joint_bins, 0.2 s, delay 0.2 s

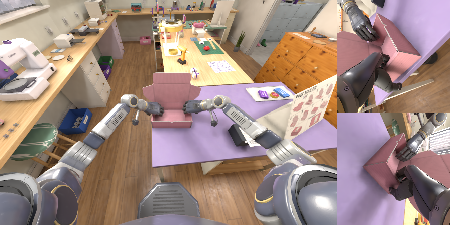R joints 52 57 -86 79 89 -49 -86, 570 -148 847, 50 4 -87, -1 100 4, 12, tips 16 36 122, 21 64 125, 4 62 124, -13 60 121, -27 63 109. L joints 32 47 -65 73 65 -61 -75, 575 80 822, 40 5 -91, 1 100 5, 60, tips 15 -9 124, 21 -83 125, 4 -84 126, -13 -85 122, -27 -87 109. Torso joints 571. Base. Head -2 51. Camera 105 -1 1427, 62 -2 -78, -3 -100 0

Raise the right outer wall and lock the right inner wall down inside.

128 128 128 128 128 128 128 0 128 128 128 128 127 128 128 125 127 128 128 128 128 125 128 128 128 128 128 128 128 128 172 128 128 128 128 128 128 128 128 128 128 128 128 128 128 128 128 128 128 128 128 128
